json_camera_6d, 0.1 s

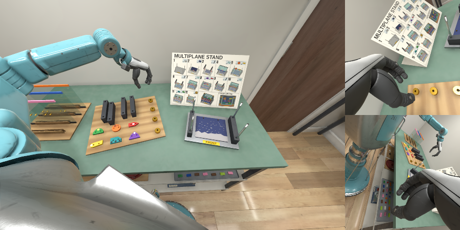R 474 183 254, 0 65 76, -90 -34 29, 26, tips 16 26 125, 24 67 126, 6 68 126. L -143 -154 584, -4 66 75, -66 55 -52, 37, tips 15 -21 124, 23 -73 126, 6 -72 125. Base. Head 28 49. Camera 543, 0 -65 -76
{"right": {"position": [0.474, 0.183, 0.254], "rotation": [-0.445, 0.678, -0.585, -0.896, -0.338, 0.290], "gripper": 0.026, "thumb": [0.016, 0.026, 0.125], "index": [0.024, 0.067, 0.126], "middle": [0.006, 0.068, 0.126]}, "left": {"position": [-0.143, -0.154, 0.584], "rotation": [0.753, 0.513, -0.411, -0.656, 0.546, -0.521], "gripper": 0.037, "thumb": [0.015, -0.021, 0.124], "index": [0.023, -0.073, 0.126], "middle": [0.006, -0.072, 0.125]}, "base": [0.000, 0.000, 0.000], "head": [0.492, 0.861]}

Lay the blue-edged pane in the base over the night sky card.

{"right": {"position": [0.474, 0.182, 0.254], "rotation": [-0.445, 0.678, -0.585, -0.896, -0.337, 0.290], "gripper": 0.026, "thumb": [0.016, 0.026, 0.125], "index": [0.024, 0.067, 0.126], "middle": [0.006, 0.068, 0.126]}, "left": {"position": [-0.192, -0.179, 0.591], "rotation": [0.870, 0.387, -0.306, -0.493, 0.642, -0.588], "gripper": 0.037, "thumb": [0.015, -0.021, 0.125], "index": [0.023, -0.073, 0.126], "middle": [0.006, -0.072, 0.125]}, "base": [0.000, 0.000, 0.000], "head": [0.491, 0.861]}
